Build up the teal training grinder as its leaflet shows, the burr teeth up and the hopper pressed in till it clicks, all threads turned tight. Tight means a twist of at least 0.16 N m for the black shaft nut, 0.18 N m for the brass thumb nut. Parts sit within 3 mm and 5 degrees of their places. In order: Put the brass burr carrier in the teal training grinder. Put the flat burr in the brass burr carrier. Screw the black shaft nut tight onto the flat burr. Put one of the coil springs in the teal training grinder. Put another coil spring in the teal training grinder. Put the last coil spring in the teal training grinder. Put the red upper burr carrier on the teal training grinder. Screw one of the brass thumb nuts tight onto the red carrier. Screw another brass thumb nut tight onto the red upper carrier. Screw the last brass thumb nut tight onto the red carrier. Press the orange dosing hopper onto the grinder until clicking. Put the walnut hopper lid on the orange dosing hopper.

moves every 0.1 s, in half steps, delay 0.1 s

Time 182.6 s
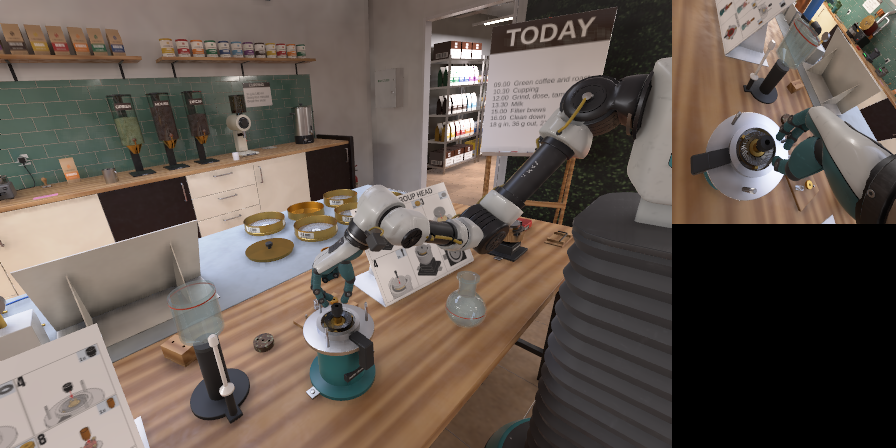C522 R488602390500600499400500502019t514527624i524565625m505557622r490543556l478542551e581582424

R496498435502500501500i500502501r500496505l501497504
R506498438t504500500i500503501r500498506l501498505
R536496454t514504501
R561496478t516511500m500501500r500501503l500500502
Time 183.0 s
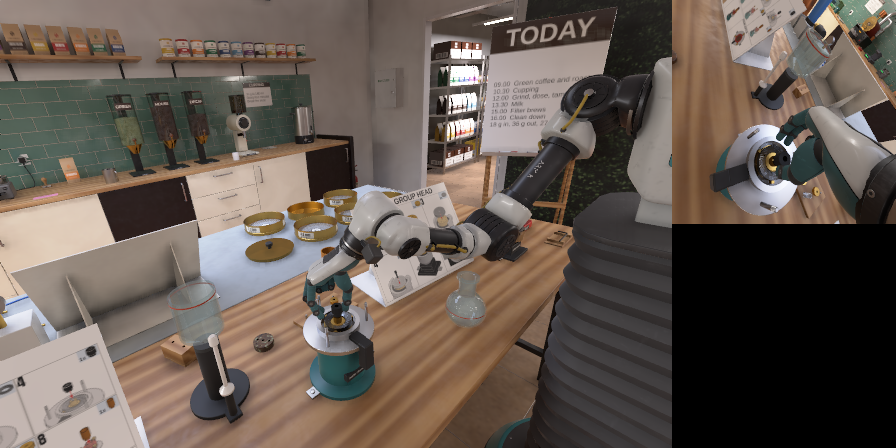C522 R488602379500600500400500502032t508519625i524566625m506566625r490540562l479539556e580580413

R553498519t505505500r500500502l500500502
R526498546t500501500r500500502
R509500567t497499500
R500500575m497489497
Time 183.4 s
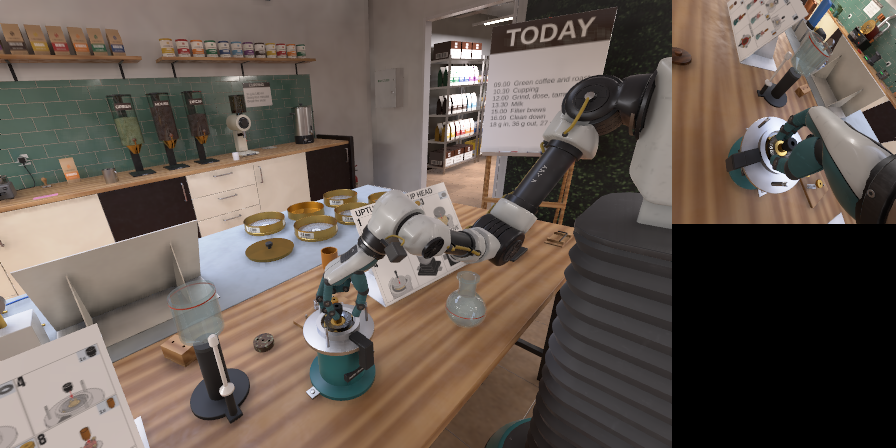C522 R495601381499600499400499501031t517527624i524567625m509580628r490540565l478539558e585585416

R474500554m498483496
R447500523i496488498
R451494478m500499500
R476496449i500499500m500503501r500500501l500500501
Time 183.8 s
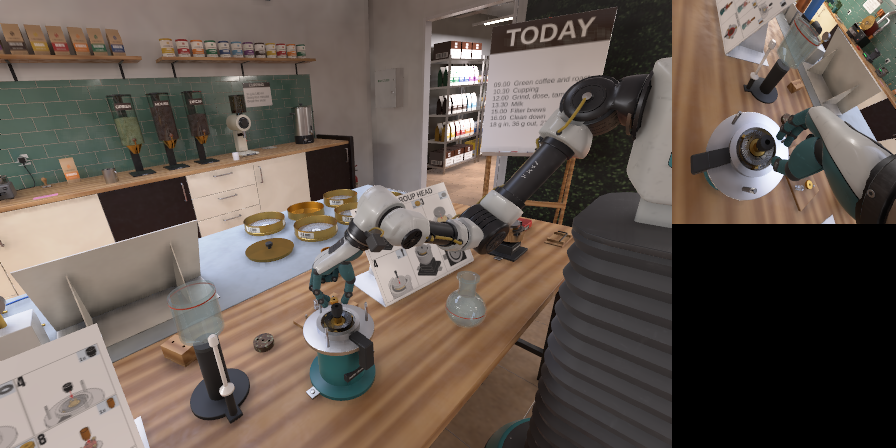C522 R488602390500600500400500502024t515526624i524567625m506564624r490540565l478539558e581582424

R497498437i500501500
R507496439t505501500
R536496454t513505500i500501500
R561496480t514511500
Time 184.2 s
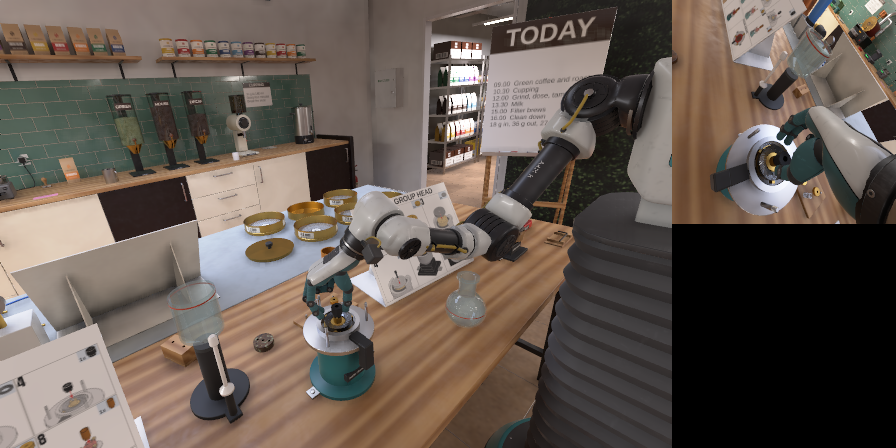C522 R488602379500600500400500502032t510520625i524567625m506567625r490540566l478539559e580581412

R554500520t504504500
R528498546t500501500
R510500565t497499500
R500502575m497489497
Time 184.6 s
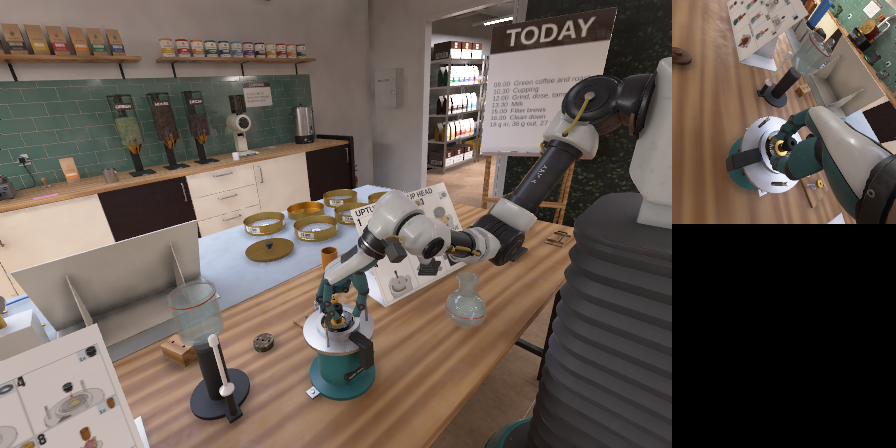C522 R495602382499600499400499501034t516527624i525570626m508580628r490540566l478539559e585585420

R472500554m498483496
R445500522i496488499
R453494478m500499500
R478496449i500499500m500503501
